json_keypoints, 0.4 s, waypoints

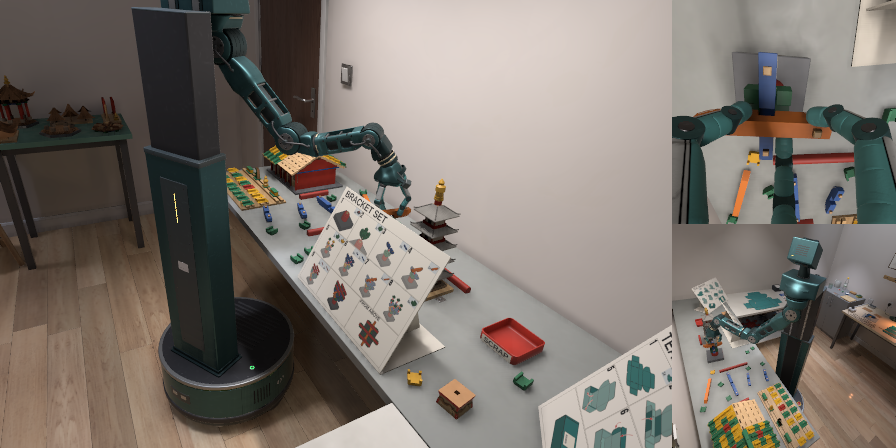R 190 -541 144, -4 1 -100, -44 90 3, 44, tips 0 -45 154, 30 17 152, -10 6 153. Base. Camera -997 -1025 729, 78 43 -45, 51 -86 5
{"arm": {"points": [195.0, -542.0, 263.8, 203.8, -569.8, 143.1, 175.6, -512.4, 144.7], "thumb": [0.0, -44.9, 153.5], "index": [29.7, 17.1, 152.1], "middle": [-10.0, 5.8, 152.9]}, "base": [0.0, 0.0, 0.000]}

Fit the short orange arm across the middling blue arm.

{"arm": {"points": [194.9, -542.3, 256.1, 200.5, -563.5, 135.6, 178.8, -519.4, 136.9], "thumb": [0.0, -43.3, 153.4], "index": [25.9, 14.9, 151.3], "middle": [-4.6, 2.1, 149.5]}}
